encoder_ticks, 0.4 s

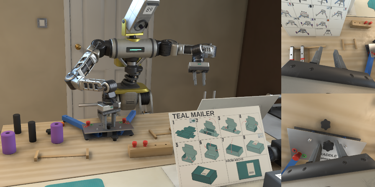R joints 50 38 -51 85 58 -97 10, 494 -245 61, 1 0 -100, 40 -92 0, 43. L joints 77 77 -70 126 72 -69 36, 457 276 253, 57 -15 -81, -26 -97 -1, 36. Torso joints 419. Base. Camera 1925 -550 670, -91 30 -28, 30 95 4
2617,2476,1465,3009,2707,946,2165,43,2930,2921,1255,3481,2862,1267,2462,36,419,0,0,2048

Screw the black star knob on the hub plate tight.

2662,2500,1390,3008,2758,983,1567,43,2930,2921,1255,3480,2862,1267,2462,36,419,0,0,2048
